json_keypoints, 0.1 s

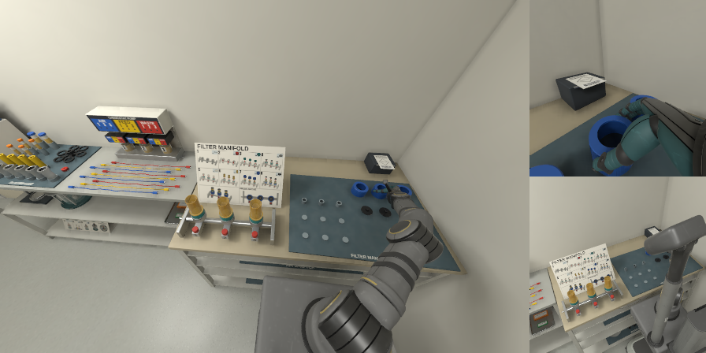R 658 -367 847, 65 27 -71, 39 -92 0, 67, tips 13 -1 105, 18 79 106, 3 79 105. Base. Camera 19 167 1551, 68 8 -73, 11 -99 0
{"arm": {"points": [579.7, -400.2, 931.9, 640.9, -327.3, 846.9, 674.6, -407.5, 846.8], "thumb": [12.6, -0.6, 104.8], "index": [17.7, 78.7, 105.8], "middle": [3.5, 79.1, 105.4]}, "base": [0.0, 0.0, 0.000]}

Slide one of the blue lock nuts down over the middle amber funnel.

{"arm": {"points": [579.7, -400.3, 934.7, 643.9, -334.6, 849.7, 671.5, -400.4, 849.6], "thumb": [12.7, 13.8, 105.6], "index": [17.6, 70.8, 106.6], "middle": [3.5, 73.4, 105.4]}, "base": [-0.1, 0.0, 0.000]}
